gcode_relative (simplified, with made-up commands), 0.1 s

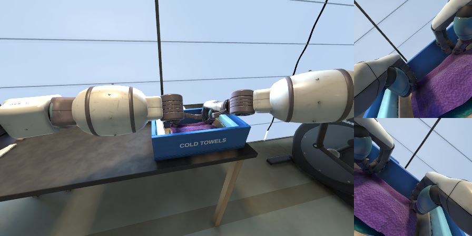R 805 -295 74, 34 0 -94, 93 13 34, 0, tips 22 52 151, 29 71 154, 6 66 152. L 810 -116 74, 34 -1 -94, -92 19 -34, 0, tips 23 -50 151, 30 -71 155, 6 -68 153. Base. Head -11 29. Camera 276 -18 404, 86 -17 -48, -20 -98 0

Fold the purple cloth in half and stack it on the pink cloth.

T1 G91 G1 X-1.0 Y0.2 Z0.5
T1 M100 (thumb) -1.4 -13.5 5.5
T1 M100 (index) 0.3 9.0 3.5
T1 M100 (middle) -0.1 5.5 2.0
T2 G91 G1 X-1.0 Y0.2 Z0.5
T2 M100 (thumb) -1.5 14.0 5.0
T2 M100 (index) 0.5 -9.5 3.5
T2 M100 (middle) 0.0 -5.0 1.6
